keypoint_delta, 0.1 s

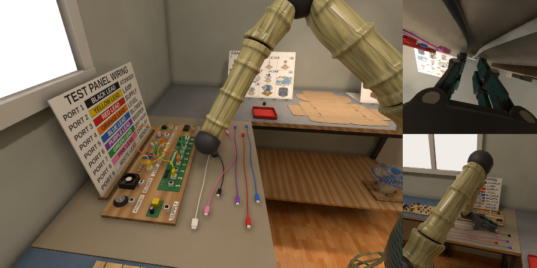R 56 443 767, 15 36 92, -99 0 16, 24. Camera 462, 0 51 86, 100 0 0

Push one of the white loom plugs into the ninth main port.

R500503500496501500505501499
